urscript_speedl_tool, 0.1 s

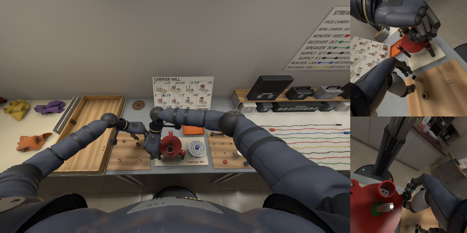R -95 638 226, -1 100 1, -29 0 -96, 25, tips 15 27 124, 24 67 125, 6 67 125, -10 40 66, -21 39 60. L -200 663 319, 0 100 0, -98 0 -18, 29, tips 15 -24 124, 24 -69 125, 7 -69 125, -10 -40 66, -21 -39 60. Base. Head 0 54. Camera 1626, 0 81 58, 100 0 0

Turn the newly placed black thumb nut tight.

speedl(in_tool([0.002, -0.005, 0.002, 0.00, 0.03, 2.00]), a=5) # right
rq_move(237) # right
set_thumb([0.004, 0.036, -0.011]) # right
set_index([-0.005, -0.020, -0.004]) # right
set_middle([0.000, -0.019, -0.002]) # right
set_ring([0.000, 0.000, 0.000]) # right
set_little([0.000, 0.000, 0.000]) # right
speedl(in_tool([0.000, 0.000, 0.000, 0.00, 0.00, 0.00]), a=5) # left
rq_move(177) # left
set_thumb([0.000, 0.000, 0.000]) # left
set_index([0.000, 0.000, 0.000]) # left
set_middle([0.000, 0.000, 0.000]) # left
set_ring([0.000, 0.000, 0.000]) # left
set_little([0.000, 0.000, 0.000]) # left
set_base([0.000, 0.000, 0.00])
set_head([0.00, 0.00])
